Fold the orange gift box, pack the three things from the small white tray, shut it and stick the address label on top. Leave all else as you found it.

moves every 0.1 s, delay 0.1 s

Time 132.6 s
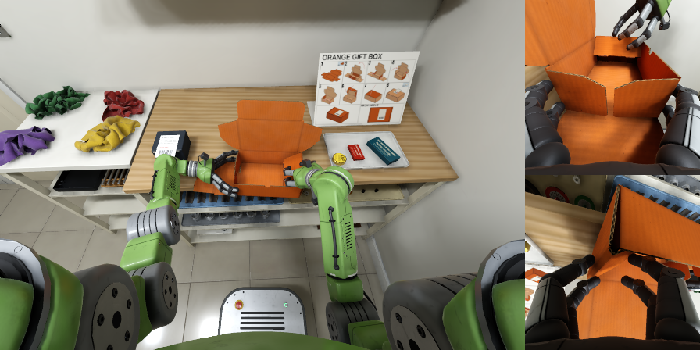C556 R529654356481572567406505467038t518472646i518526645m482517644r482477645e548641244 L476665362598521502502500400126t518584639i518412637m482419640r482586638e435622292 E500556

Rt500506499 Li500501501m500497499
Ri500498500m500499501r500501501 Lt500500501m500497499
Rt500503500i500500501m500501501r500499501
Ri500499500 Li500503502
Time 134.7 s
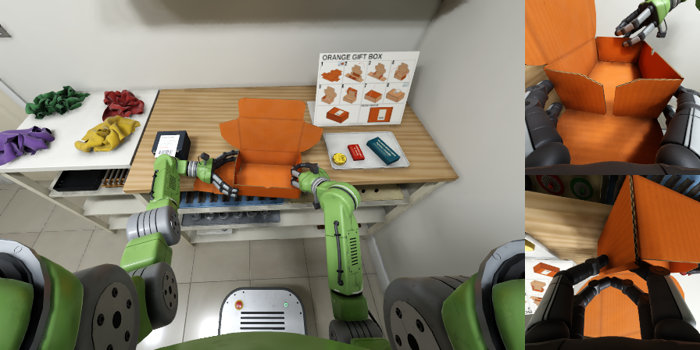C556 R533654357478558579404500473006t519488644i518510644m482502643r482492643e548643235 L476665362598521502502500400126t518585638i518413638m482415639r482585638e435623292 E500556

hold
Rt500513494i500482492m500483491r500517492 Lt500499501i500505502
hold
hold
Lt500504497i500498499m500495497r500505497
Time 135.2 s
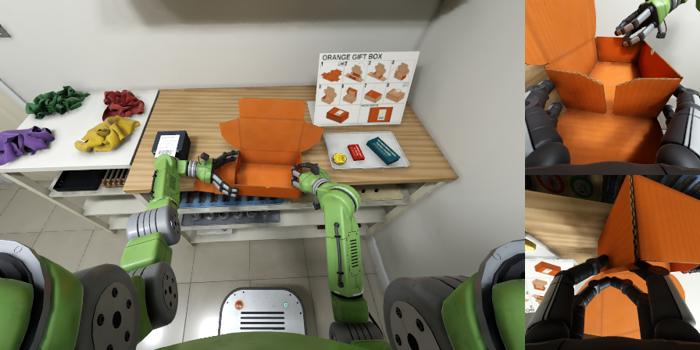C556 R533654357478557579404500473005t519489645i518510644m482502643r482491644e548643234 L476665362598521502502500400126t518585638i518414638m482415639r482585638e435623292 E500556

Lt500514489i500487494m500485492r500514492
Lt500517486i500484491m500484491r500515491
Lt500512491i500487492r500511493
Rt499515493i501480490m500481489r500520490 Lt500504497m500495496r500505496
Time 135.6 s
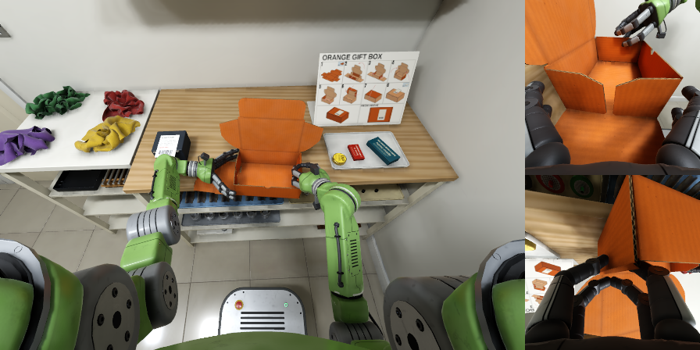C556 R533654357478557579404500473005t519489645i518510644m482502643r482491644e548643234 L476665362598521502502500400126t518598628i518400630m482400631r482600630e435622293 E500556

Rt499518491i501475487m500476485r500525486 Lr500503498
Rt500521489i501471484m500472482r500529483
Rt500516492i501478489m500479487r500523488 Lm500499499
hold
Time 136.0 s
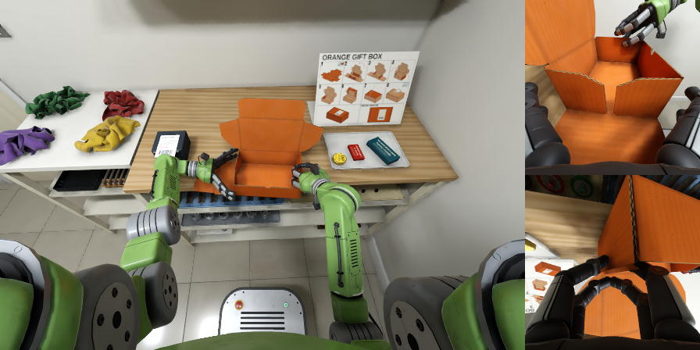C556 R533654357478557579404500473004t518489645i518510644m482501643r482492644e548643234 L476665362598521502502500400126t518600628i518398629m482399630r482602628e435622293 E500556

Rt500519490i500474485m500475483r500527484
Rt500514493i500480490m500481489r500521489
Rt500512494i500483492m500484491r500518491
R498500501500499500500
R495500504500497500500
R492499507500496500500t500516492i500478489m500479487r500523488
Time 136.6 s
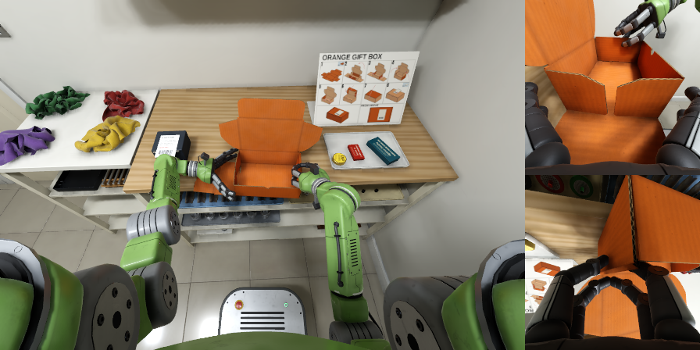C556 R532654358477558578404500471005t518489645i518510644m482502644r482491644e548643236 L476665362598521502502500400126t518600628i518398629m482399630r482603628e435622293 E500556

R491499508501495500500t500520490i500474485m500474483r500527484
R491500507501495500500t500515493i500480490m500481488r500521489 Lt500494506i500506504m500506504r500494504
R492499507500495501500i500481491m500481489 Li500512507m500511507r500488507
R493499505500496501500t500513494i500483492m500483490r500518491 Lt500495505i500512508m500506504r500488508
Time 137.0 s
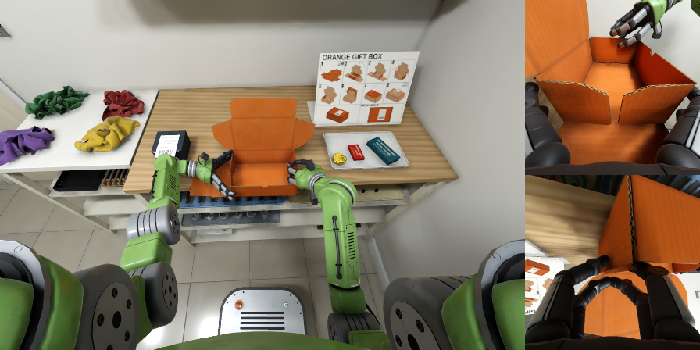C556 R528654361471557577406500465004t518489645i518510644m482502643r482491644e548643240 L476665362598521502502500400126t518596632i518403632m482404633r482597632e435622292 E500556

Lt500499501i500505503m500505503r500495503
R498500500t500517492i500479489m500479487r500523488 Li500498499m500503502r500501499
Rt500520489i500474485m500475483r500527484 Lr500501499
Rt500524487i500470482m500471479r500531480 Lt500493504i500508505m500505503r500493504
Rt500526484i500467478m500467475r500535476 Li500511506m500505502r500492505
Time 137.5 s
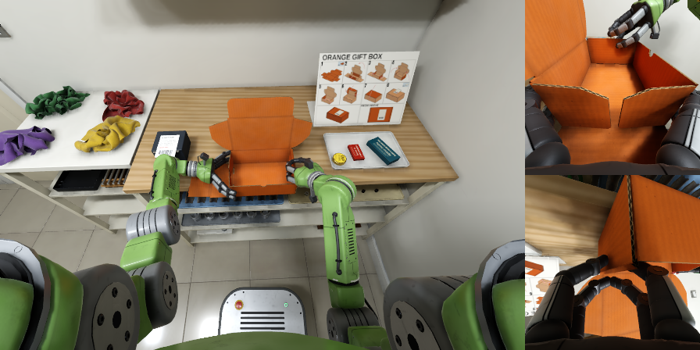C556 R527654362470557576407500463004t518489645i518509644m482501643r482492644e548643241 L475665362598521502502500400126t518595632i518403632m482409636r482594633e435622293 E500556

Rt500529482i500463474m500464471r500538472 Lt500493504i500512507m500505502r500492505
Rt500530480i500462472m500463468r500540470 Li500509506
Rt500530481 Li500507505r500493504
R499499499499497499500t500526485i500467478m500467475r500535476 Li500508505
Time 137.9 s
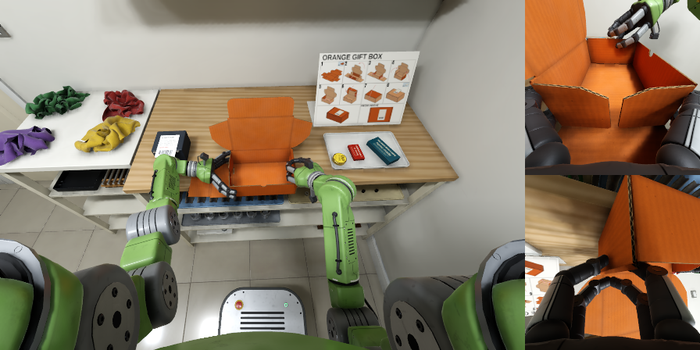C556 R527654362470557576407500463003t519489644i518509644m482501643r482492644e548643241 L475665362598521502502500400126t518592634i518406633m482413637r482592635e435622293 E500556

R500498499498493496500t500520490i500474486m500474483r500527484
R500498499497490494500t500516493i500480490m500480488r500522488 Li500510506
R501497499497488493500t500513494i500483491m500483490r500519490
R501498499495490493500t499511495i500485492m500485491r500516492
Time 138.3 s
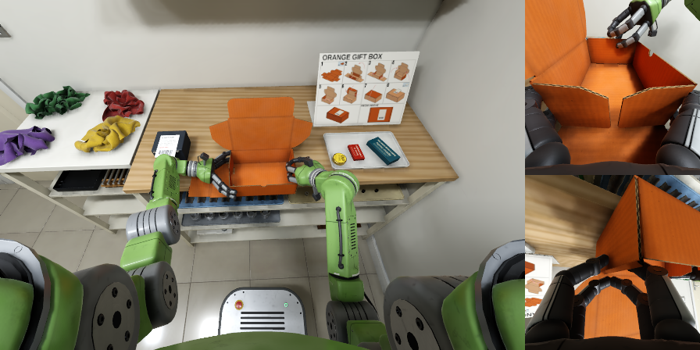C556 R527653362465563569414507450005t519489645i518510645m482502644r482492644e548643246 L476665362598521502502500400126t518592634i518407634m482413637r482591635e435622293 E500556

R500499500491495493500t499510496i500486493m500487493r500514493 Lr500494503
R499501501491499494500t499509497i500487494m500488494r500513494 Li500508505
R499504500494500496500t499508497i500488494m500489494r500512494 Lr500495503
R500507499i500488495m500489495r500511495
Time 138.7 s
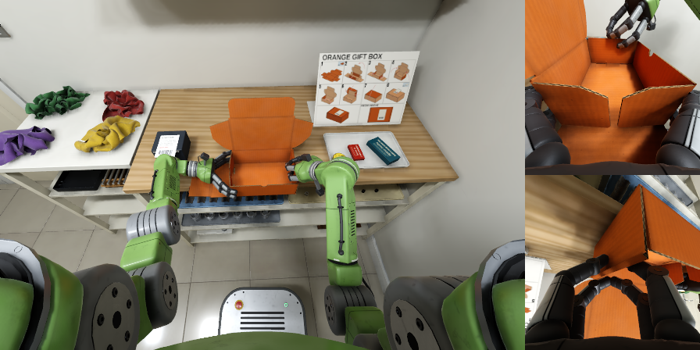C556 R527654362469572562415508448006t519489645i518511645m482502644r482491644e548641253 L476665362598521502502500400126t518592634i518407634m482413637r482591635e435622292 E500556

R500511499t500507497i500489495m500490495
R500514499 Li500509505
R500517499498499499500r500510495 Lm500502502
R500517499i500490495m500490495r500510496 Li500504503m500503502
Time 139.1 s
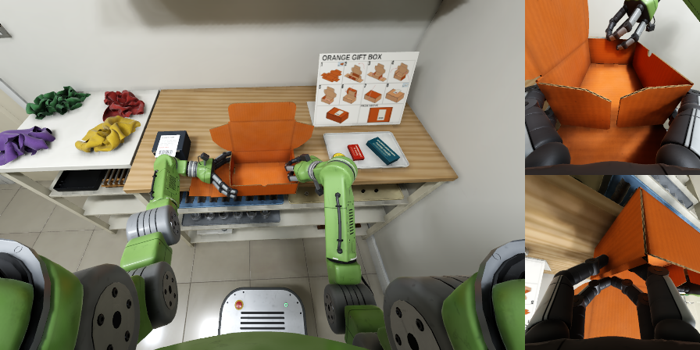C555 R527655363469572562415509448006t519488645i518511645m482503644r482492644e548641254 L476665363598521502502500400126t518589635i518412636m482413638r482589636e435623294 E500556

R500517499r500509496 Lm500504502r500496502
Ri500490496 Lm500505502
Rr500509497 Li500505503
Lt500498501i500506503m500505502r500495503
Lt500498502i500508504m500505503r500493504
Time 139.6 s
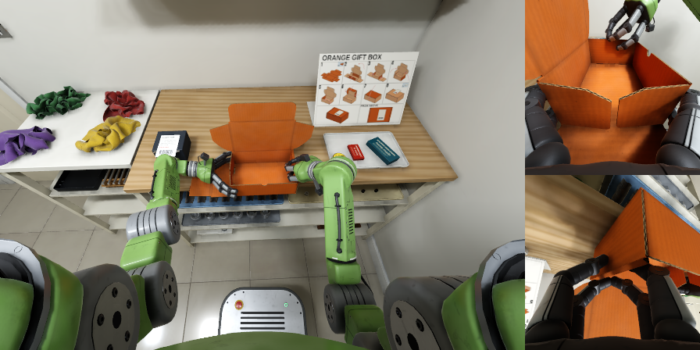C556 R527655363469572562415509448007t519488645i518511645m482503644r482492643e548641254 L476665363598521502502500400126t518589636i518411637m482415639r482589636e435623294 E500556

Lt500497502i500508504m500507503r500492504
Lt500496502i500508504m500508504r500490505
hold
Rt499505498i500493497m500493496r500506498 Lt500499501i500504503m500504503r500495503
R500513499t500504499i500495498m500495498r500504499 Lt500502500i500502502m500502502r500497502
R500511499t500503500i500496499m500497499r500503500 Lt500502499i500501501m500501501r500498501
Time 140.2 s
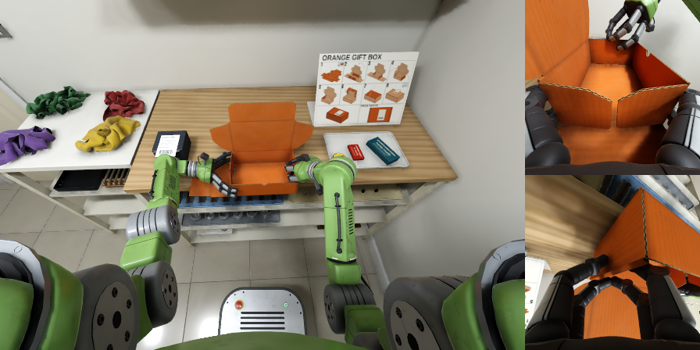C556 R527655363469572562415509448007t519488645i518511645m482503644r482492643e548641254 L476665363598521502502500400126t518588637i518412637m482416639r482588637e435622294 E500556

R500508499t500502500i500497499m500497499r500502500 Lt500502499i500500501m500501501r500499501
R500507499i500498500m500498499r500501501 Li500499499m500499499r500500501
Lt500501499i500498499r500500501
Rt499502500i500498500m500498499r500500501 Lt500501499m500497498r500499500
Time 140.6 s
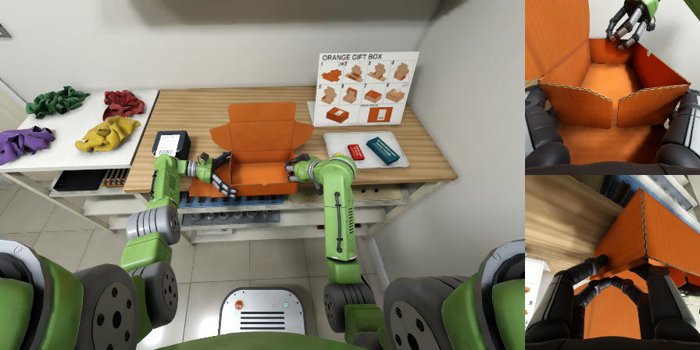C556 R527655363469573561415509447008t519487645i518512645m482504645r482492644e548641254 L476665362598521502502500400126t518591635i518410636m482414639r482591636e435622293 E500556

R500510499i500498499 Lm500498499r500498501
R500512499r500499501 Lt500500501i500501501m500498499r500497502
R500515499m500498499 Lt500497502i500504501m500501500r500495502
R500516499i500499499 Li500504502
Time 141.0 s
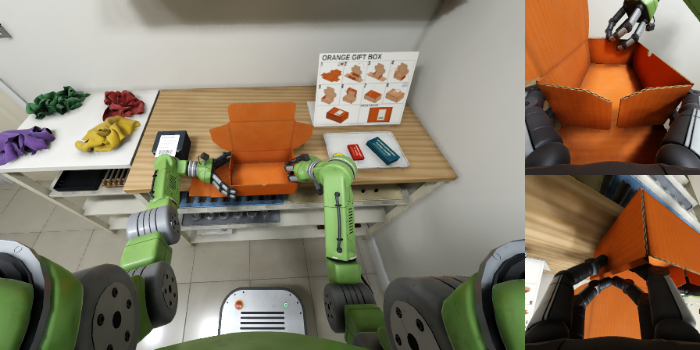C556 R527655363469572562415509447009t518487646i518512645m482505645r482492644e548641254 L476665362598521502502500400126t518592635i518409635m482412637r482591636e435622294 E500556

Rt500502500 Lr500496502
Ri500499500 Lm500502501
Lt500499501
Rt500502499 Lm500502502
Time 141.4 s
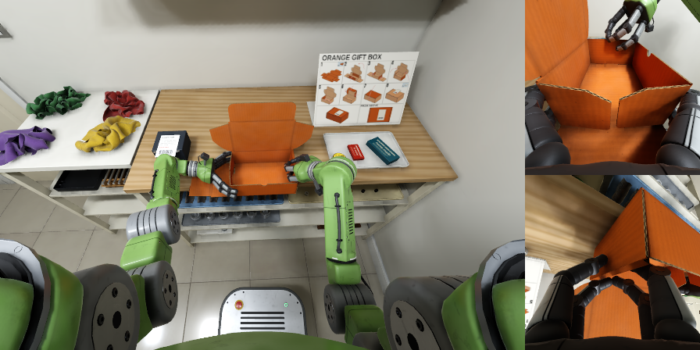C556 R527656363469572563415509447010t519486646i518513645m482505645r482492643e548641254 L476665363598521502502500400126t518590636i518410636m482413638r482589636e435622294 E500556

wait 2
R500511498t500505498i500494497m500493497r500503500 Li500504502m500505502r500496502
R501507498t500516493i500479489m500479488r500517492e500502502 Lt501497502i500505503m500507503r500494503
R501502498t500527485i500464477m500465475r500532480e500502503
R500498498t500532480i500459470m500460466r500538472e500500503 Lm500504502
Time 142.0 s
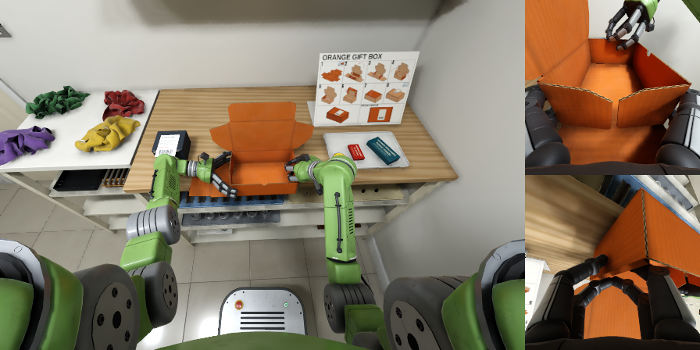C556 R527655362469573561415509447006t519488645i518510644m482503644r482494642e548641254 L476665362598521502502500400126t519590636i518412637m482416639r482589636e435622293 E500556

R500498498e500499502 Lt500498501
Rt499531480m500460466e500499501 Li500502501
Lr500493504
Li500503501m500505502r500492504
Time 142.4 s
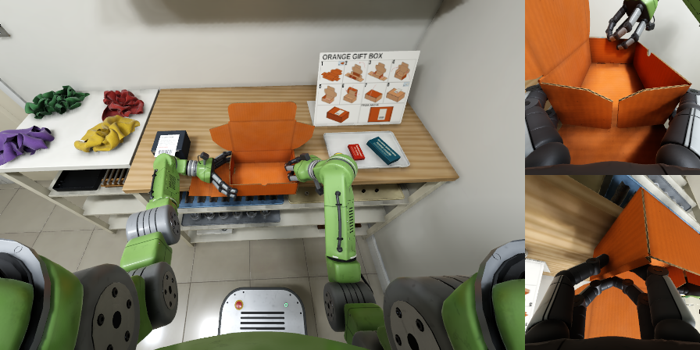C556 R527655362469573561415508447004t520489645i518510644m482503644r482495642e548641254 L476665362598521501501500400126t519589636i518412637m482416639r482589636e435622292 E500556

R500499499 Lt500497502i500504502m500506503r500491505
R500499499 Li500505503m500508504r500489506
Lt500495503i500506503m500509504r500488506
Li500507504m500510505r500487507
Rt499529482i501462472m500461468r500535475 Lt499496502i500504502m500508504r500490505
R501502499498501499500t499527484i501464476m500464472r500532478 Lt499498501i500502501m500506503r500491504
R502505499496501498500t499525486i501466479m500466475r500530481 Lt500499501i500501501m500505502r500492504
R502507499495500497500t499524487i501468480m500467476r500528482 Li500501501
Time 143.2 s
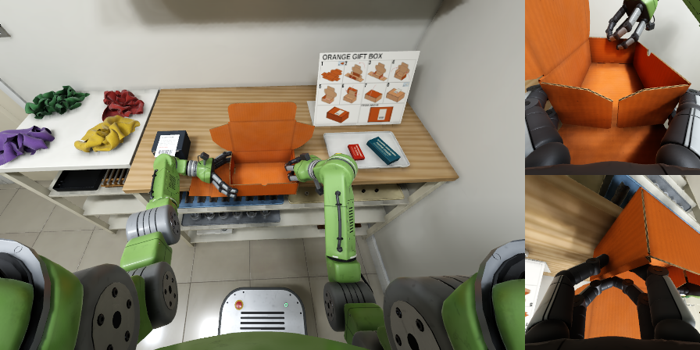C556 R527655362471574560415508448004t520489645i518510644m482504644r482495642e548641255 L476665362598521501501500400126t518588636i518414638m482417640r482589636e435622293 E500556

R502511499495500497500t499523488i501469481m500468478r500527484 Lt500498502i500503502m500508504r500489506
R501514499495500498500t499522488i501469481r500526484 Lt500498501i500503502m500507503r500491505
R501517499494500498500i501470482m500469479r500525486 Li500501501m500504502r500493504
R502518499t499522488 Lt500499500i500499500m500501501r500496502
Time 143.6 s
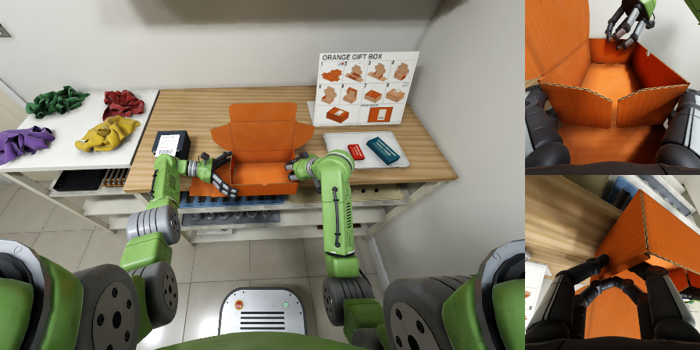C556 R528656363473577558415509448005t519489645i518510645m482504645r482496641e548640258 L476665362598521501501500400126t518589637i518412637m482417639r482588637e435622294 E500556

Rr500524487 Lt500501500m500499500r500498502
Ri500471482m500469479r500523487 Lm500499500r500498501
Rt499521489 Li500501500r500497502
Li500500499m500499500r500498501
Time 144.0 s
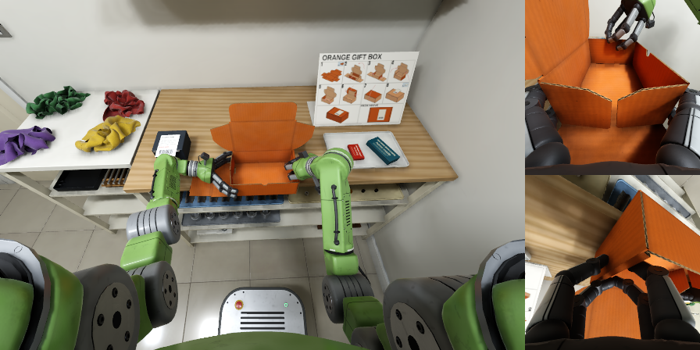C555 R528656363474578557415509448005t519489645i518510645m482505645r482496641e548640259 L476665363598521502502500400126t518590636i518411636m482413638r482589637e435622294 E500556

Li500499499m500499499r500499500
Lt500500499m500498499r500501500
Lr500501499
L501501502t500499501i500501501r500500501
L501501503t500501500i500500501m500497498r500501500
hold
Lm500498499r500499500
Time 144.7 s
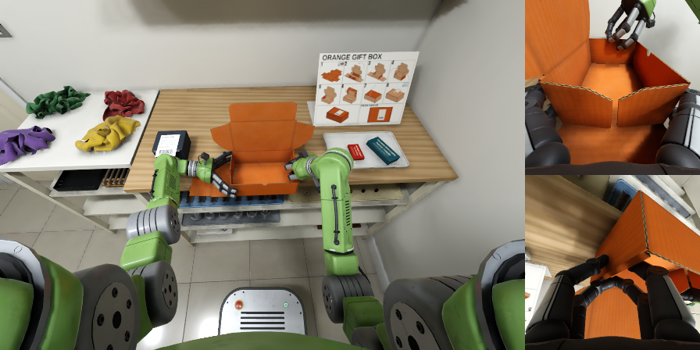C555 R528656363474578557415509448005t519489645i518510645m482505645r482496641e548640259 L476665363598521502502500400126t518591636i518410636m482411637r482592636e435622294 E500556

Lr500498501
Lt500499501
R501501501500500500500 Lr500498501
Lt501498501
hold
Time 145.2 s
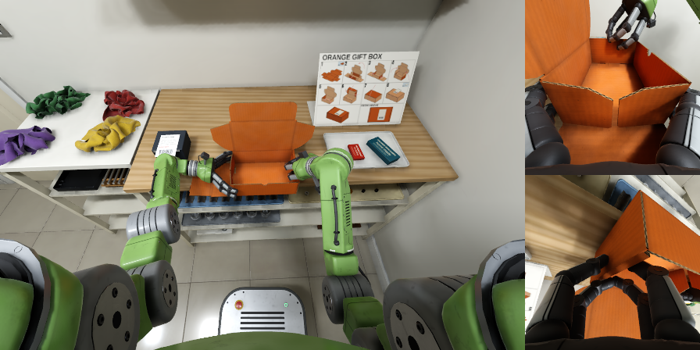C556 R528655363474578558415510449005t519489645i518510645m482504645r482496641e548640257 L476665363598521502502500400126t518591636i518409636m482409636r482591636e435622293 E500556

Li500501500r500498501
hold
hold
R500510496497500500500i500472483m500470480r500523487 L500499498
R500515495495499500500 L499499497i500502501
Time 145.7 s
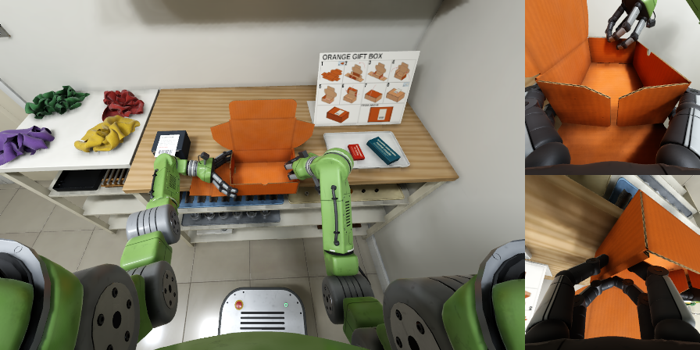C556 R528655363474578557415509449005t519489645i518510644m482504645r482496641e547640257 L476665362598521502502500400126t519590636i518409635m482409636r482590636e435622293 E500556

R500500499500500500500 L500499499t499499500r500499501
Lt499500500
Lr500500501
hold
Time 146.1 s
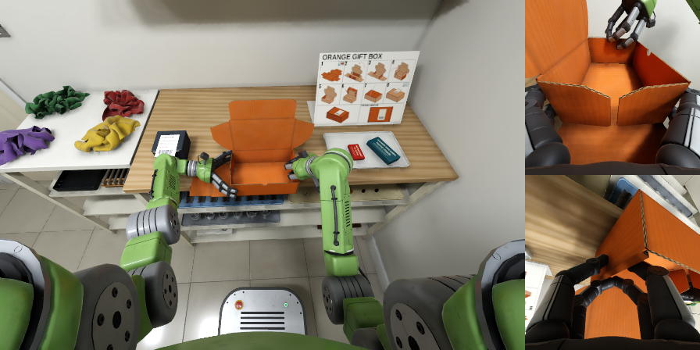C556 R528655363474577558415510449005t519489645i518510644m482505645r482496641e547640257 L475665362598521502502500400126t518590636i518410636m482409636r482590636e435622293 E500556

R501500499
Rt499521489i500472484r500522488 L501500499i500501501r500499500
R501500499499501501500t499516492i500479489m500477486r500516492 Lt500503498i500498499m500497498r500502498
R501500499499503503500t499514494i500481491m500478488r500514494 Li500497499
R502500499498505504500t499516492i500479489m500477486r500516492 Li500497498m500498498r500503497
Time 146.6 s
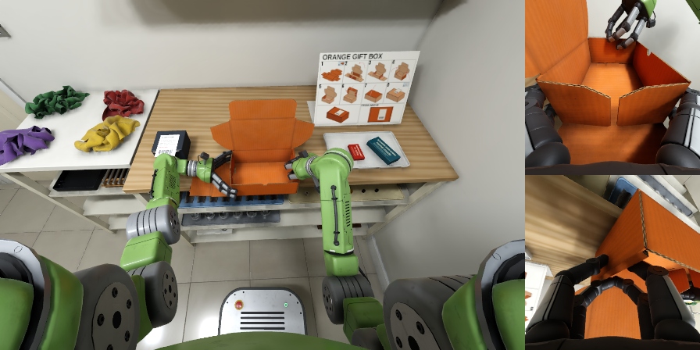C556 R528655363474577558413507451006t519488646i518510644m482505646r482496642e547640257 L476665362598521502502500400126t518593634i518407635m482407635r482592635e435622293 E500556

R503501498498506504500t499519490i500476487m500473483r500519490 Lr500501499
R502503498498504503500t499521489i500474485m500470480r500521488
R501506499498502502500t499522488i500473484m500469479r500523487
R500509499497501501500r500522487
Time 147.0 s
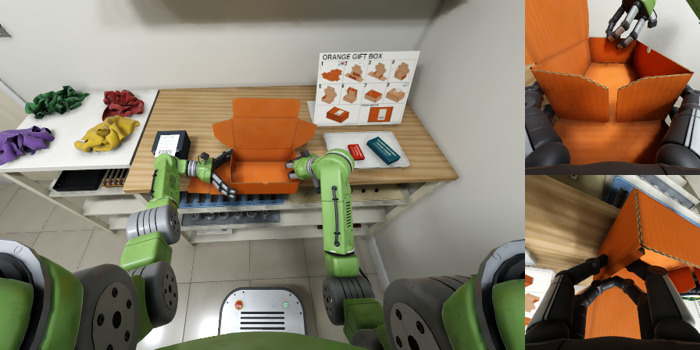C556 R528655363474577558411504455005t519488646i518509644m482505646r482497641e548640257 L476665362598521502502500400126t518593634i518406634m482407634r482593634e435622293 E500556

R500512499497500500500
R500515499497500499500
R500517499496500499500
R500518498
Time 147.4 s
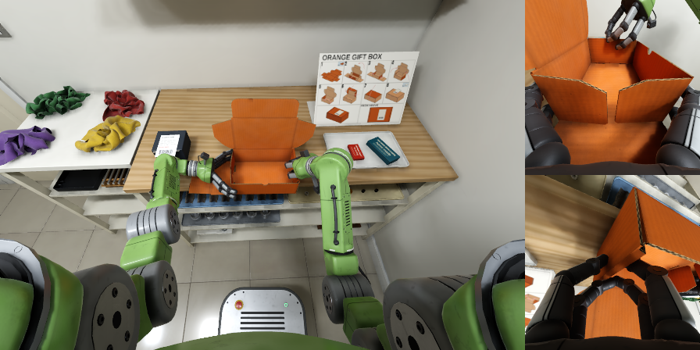C556 R528656364475578558411505456005t519488645i518509644m482506646r482498641e548640259 L476665363598521502502500400126t518593634i518406634m482407634r482593634e435622294 E500556

Li500501501
hold
hold
Rt500520490i500474485m500470480r500519490 Lt500495503i500501500m500504503r500496503
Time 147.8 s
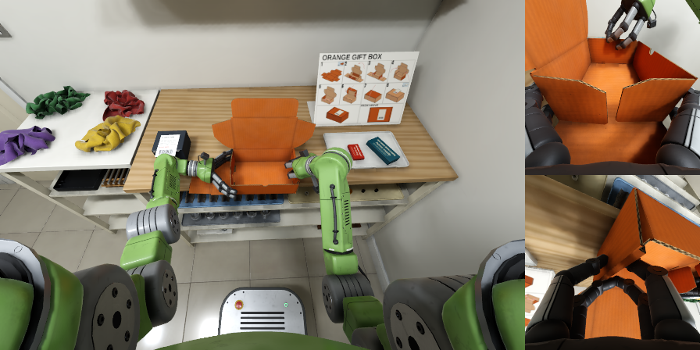C556 R528656364476578558411505455005t519488645i518509644m482506646r482498641e548640259 L476665363598521502502500400126t518594634i518406634m482407634r482593634e435622294 E500556

R500518498t500519491i500477487m500472483r500517492 Li500505504m500506504r500494504
Rt500517492i500479488m500474484r500515493 Lt500494504i500508505m500509505r500491505
Rt499516493i500480490m500475486r500514494 Lt500494503i500510506m500508504r500492504
R501519499t499516493i500481490m500476486r500513494 Lt500494503i500510505m500508504r500493503
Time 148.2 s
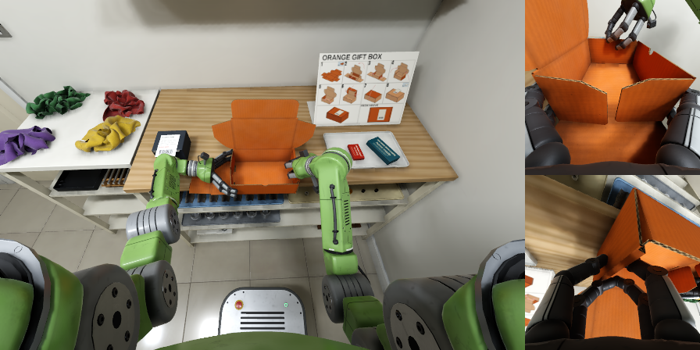C556 R528656364476578558411505455005t519488645i518509644m482506646r482498641e548640259 L476665363598521502502500400126t518588637i518411637m482412637r482586638e435622294 E500556

Ri500482491m500477487r500512495 Lt500495503i500508504m500508504r500492504
Rt500515494 Lt500496502i500508504m500510505r500490505
Ri500482491m500477487r500511495 Lt500496502i500508504m500511505r500489505
R500519498t500514494i500483491 Lt500496502i500510505m500513506r500488506
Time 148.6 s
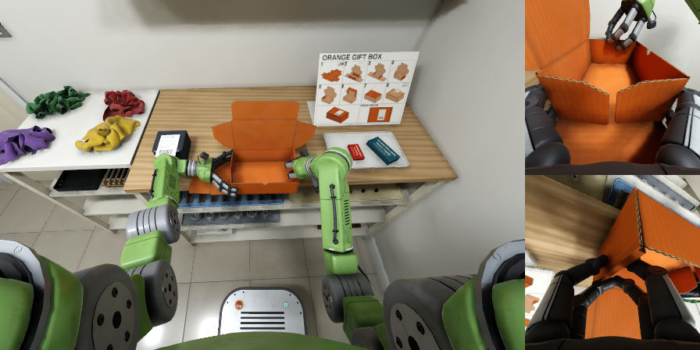C555 R528656364476578558411505455006t519488645i518509645m482507646r482498641e548640259 L476665363598521502502500400126t518585638i518413637m482414638r482585639e435622294 E500556

Lt500496502i500511505m500514506r500486506
Rm500478488r500510496 Li500512506m500515507r500484507
R500518498t500510496i500488494m500484492r500507497 Lt500495502i500512506m500516507r500482507
R501515497498501503500t500503499i500496499m500495498r500502499 Lt500494503i500513506m500518507r500480508
R501512496500501504500t500499500i500501500m500501500r500499500 Li500514506m500519507r500478508
R501508495501501504500t500499500i500502500m500501500 Lt500493504i500515507m500521508r500477509
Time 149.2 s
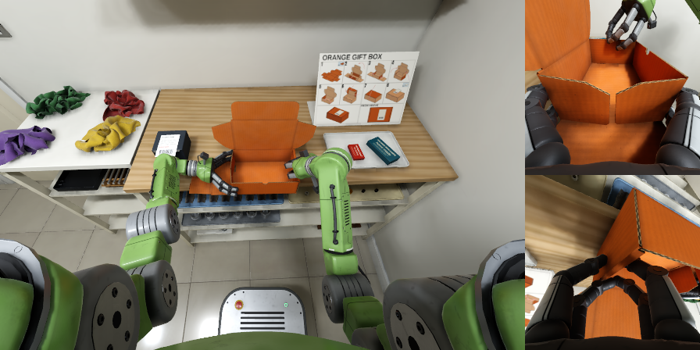C556 R528656364474577559410504456008t519486645i518510645m482508647r482498640e548640257 L476665363598521502502500400126t518584639i518415638m482416639r482585639e435622294 E500556

R501505494502501504500t500499500i500503500m500501499r500497501 Lt500492504i500516507m500521508r500475509
R502501494503501504500t500499499i500503500m500501499r500496501 Lt500491504i500516507m500523508r500473509
R502497494503501504500t500495500i500507501m500507499r500489503 Lt500493503i500511505m500516506r500480507
R501494495504501504500t500488500i500513502m500516500r500477506 Lt500498501i500503502m500504502r500495503
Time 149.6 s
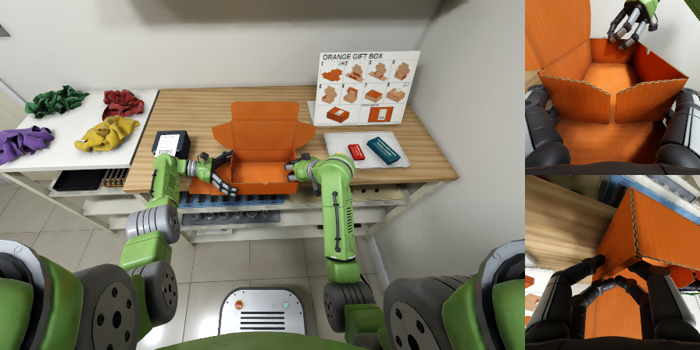C556 R528656362472573562410502457014t519482646i518512645m482510646r482497640e548641252 L476665362598520501501500400126t518584639i518416639m482416639r482585639e435622293 E500556

R500488496504501504500t499487500r500473506 Lt500501500i500499500m500499500r500501500
R500473497t500493500i500509501r500481504 Lt500502499i500499499m500499499r500502499
R499462499499501502500t500504501i500496501m500495500r500499502 L495498499t500500499i500501500r500499500
R494472502491503507500t500510501i500496500m500495500r500510501 L477492498t500500499i500501500m500500499r500500499
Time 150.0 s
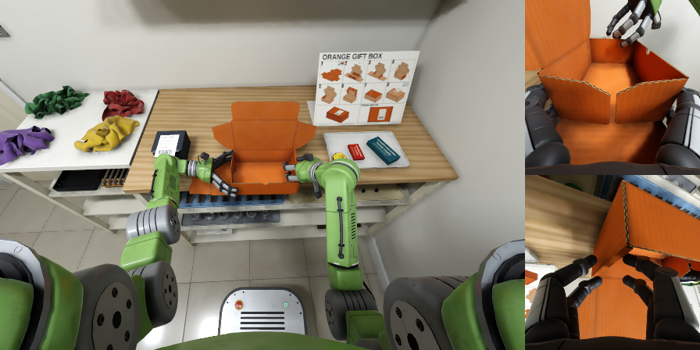C556 R528647361470570565409499458038t518470646i518524646m482525647r482472646e548640253 L476665362598521502502500400126t518586638i518413637m482414638r482588637e434622293 E500556

R489489504484506512500t500511501i500495500m500495500r500511500 L460485497503499502500t500504496i500495498m500495498r500504498
R486496505480509514500t500505500i500495500m500495500r500506500 L453478495510499505500t500515489i500485492m500485492r500515491
R485497504479510513500t500503500i500499500m500499500r500501500 L455474491516498508500t500515490i500483490m500485492r500516490
R485496504478511511500t500509496i500485495m500485495r500514495 L456471489519498510500t500510493i500489493r500510493
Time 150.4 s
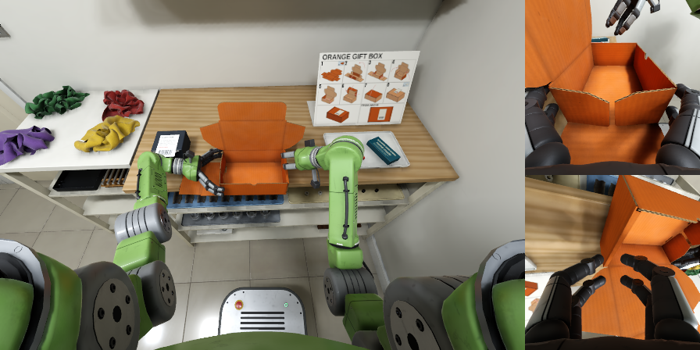C556 R523643362463578551408475471021t519481647i518518647m482518647r482482647e548633265 L459658361597525506503510401126t518595631i518405633m482405633r482596633e428619288 E500556

R485498504478511509500t500503500i500498500m500498500r500502500 L459472488520499510500t500503498r500503498
R485506504479510507500t500508497i500488496m500488496r500512496 L467480488521500508500i500499499
R484517504480507506500t500497502i500505502m500505502r500495502 L476489487521502505500
R483530505481503506500 L481494487521503504500
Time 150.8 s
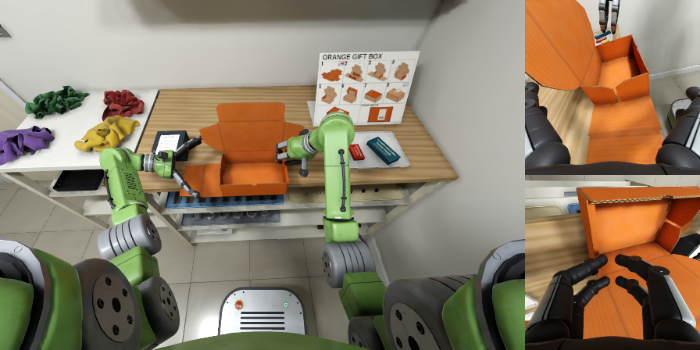C556 R516644364459586531409459495006t519488645i518510644m482510644r482490645e546626277 L443649357593534517502539408126t518601627i518399629m482398629r482602629e426619281 E500556

R483540505483500505500t500496502 L483496488522503504500
R484545504484498504500 L484496487522502504500
R485552501484497503500 L484496487522502504500
R487556498487498503500t500495502r500486506 L484499490521502505500
